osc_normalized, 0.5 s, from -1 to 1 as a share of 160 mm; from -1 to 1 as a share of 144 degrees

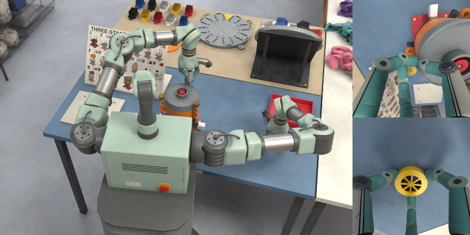R 383 -496 814, 0 0 -100, 18 -98 0, 52, tips 0 -34 145, 29 18 145, -29 18 145. L 515 -94 1036, -1 0 -100, -97 -25 1, 13, tips 0 13 143, 10 10 138, 15 -9 128. Base. Camera -789 -188 2211, 67 8 -74, 11 -99 0

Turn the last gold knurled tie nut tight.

[-0.001, 0.002, 0.002, 0.000, 0.000, 0.000, 0.47, 0.000, 0.000, 0.000, 0.001, 0.009, 0.000, 0.000, -0.007, -0.006, -0.002, 0.002, 0.002, 0.000, -0.001, 0.002, 0.61, 0.006, 0.214, 0.108, 0.238, -0.178, 0.182, -0.238, -0.099, 0.132, 0.000, 0.000, 0.000]
